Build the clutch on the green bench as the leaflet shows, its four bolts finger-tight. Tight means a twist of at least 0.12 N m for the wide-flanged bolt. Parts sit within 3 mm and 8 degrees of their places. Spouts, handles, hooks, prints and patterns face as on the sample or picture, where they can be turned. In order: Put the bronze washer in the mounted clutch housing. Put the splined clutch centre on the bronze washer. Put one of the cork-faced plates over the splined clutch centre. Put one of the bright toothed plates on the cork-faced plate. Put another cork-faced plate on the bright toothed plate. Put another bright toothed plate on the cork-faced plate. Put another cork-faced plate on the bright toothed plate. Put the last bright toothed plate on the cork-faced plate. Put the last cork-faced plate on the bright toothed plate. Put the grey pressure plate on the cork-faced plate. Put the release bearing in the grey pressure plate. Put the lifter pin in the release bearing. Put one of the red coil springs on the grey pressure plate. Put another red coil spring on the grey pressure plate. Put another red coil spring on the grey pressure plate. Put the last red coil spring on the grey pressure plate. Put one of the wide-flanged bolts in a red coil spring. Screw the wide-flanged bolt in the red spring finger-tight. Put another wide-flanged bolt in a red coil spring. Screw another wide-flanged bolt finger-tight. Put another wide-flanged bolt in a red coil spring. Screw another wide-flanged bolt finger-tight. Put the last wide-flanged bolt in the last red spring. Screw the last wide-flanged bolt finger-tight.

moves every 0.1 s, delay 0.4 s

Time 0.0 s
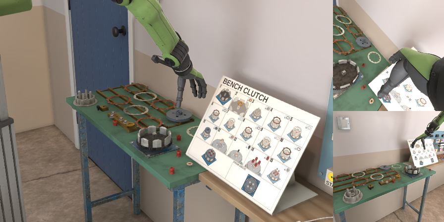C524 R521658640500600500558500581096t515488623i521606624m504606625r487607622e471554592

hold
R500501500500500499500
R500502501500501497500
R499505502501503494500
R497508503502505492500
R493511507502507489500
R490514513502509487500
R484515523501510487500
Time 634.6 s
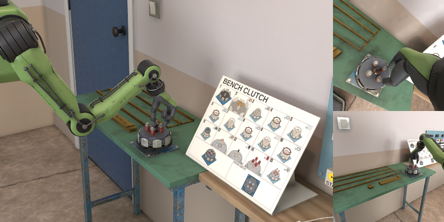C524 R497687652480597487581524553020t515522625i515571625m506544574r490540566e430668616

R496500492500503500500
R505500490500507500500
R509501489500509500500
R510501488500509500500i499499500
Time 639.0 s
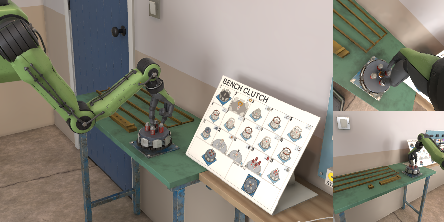C524 R494687656481597484575525562020t515522625i515572625m506544574r490540566e429667619

R509501494500505500500
R507500504500499500500i499496500
R500500514500492500500i500499500
R493500516500490500500
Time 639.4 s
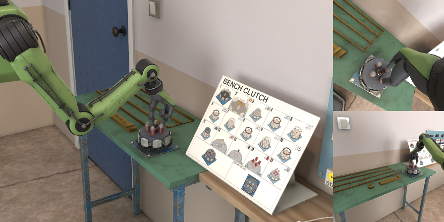C524 R495687653480597487580524555022t515522625i516574626m506544574r490540566e429668617

R494500510500493500500
hold
hold
hold
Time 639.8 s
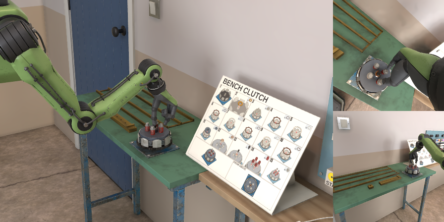C524 R496687655480597486578524558020t515522625i515571626m506544574r490540566e430667618

R494500498500499500500
R490500495
R495500492500503500500
R504499490500507500500
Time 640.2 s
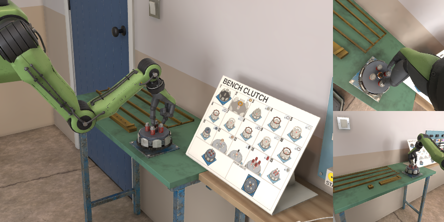C524 R495687657481597485575524561020t515522625i515571626m506544574r490540566e430667619

R509500488500509500500
R509501487500509500500i499496499
R509501494
R507500504500499500500i499496499
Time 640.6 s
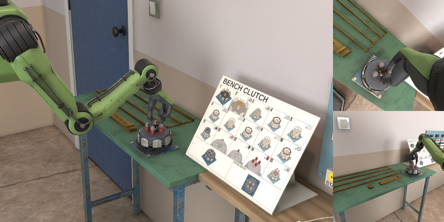C524 R493687655481597486577524560021t515522625i516574626m506544574r490540566e428668618

R500499514499493500500i500499500
R493500516500489500500
R488500508500491500500
R487500499
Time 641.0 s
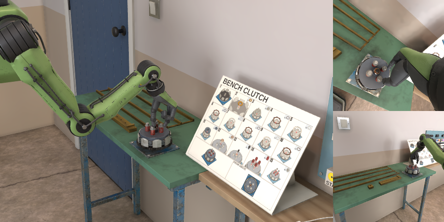C524 R497687652480597488582524552020t515522625i515571625m506544574r490540566e430668616

R495500493500503500500
R505500490500507500500
R509500488500509500500
R509501487500509500500i499500500
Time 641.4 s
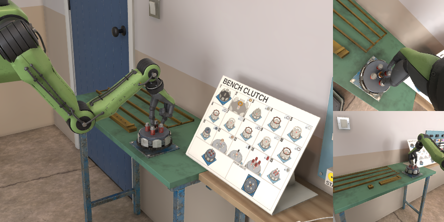C524 R494687656481597485575524562020t515522625i515571625m506544574r490540566e429667619

R509501493
R507500504500499501500i499497500
R501499514500493500500
R493500516500489500500i500499500
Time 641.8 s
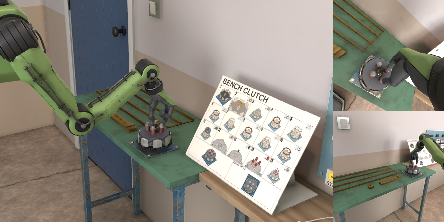C524 R495687653480597487580524555022t515522625i516574626m506544574r490540566e429668617

R487500508500492500500
R487500498
R496500492500502500500
R505500491500506500500
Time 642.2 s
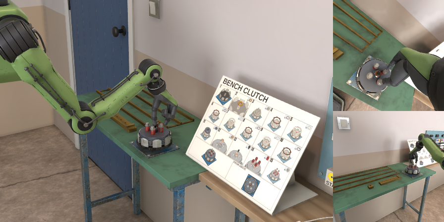C524 R496687655480597486578524557020t515522625i515572626m506544574r490540566e431667618

R509501488500509500500
R509501487500509500500
R509501493
R507500504500499501500i499496499
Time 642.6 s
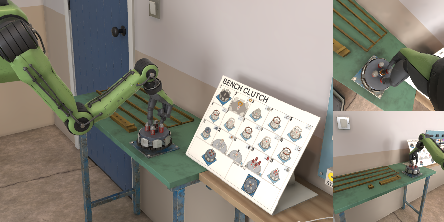C524 R493687655481597485577524560021t515522625i516572626m506544574r490540566e428668618

R500499514500493500500i500499500
R493499516500490500500
R488500508500492500500
R488500498
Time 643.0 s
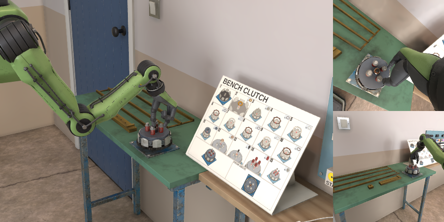C524 R497687652480597487582524553020t515522625i515572626m506544574r490540566e430668616

R495500493500502500500
R504500491500507500500
R509501489500509500500
R509501487500509500500
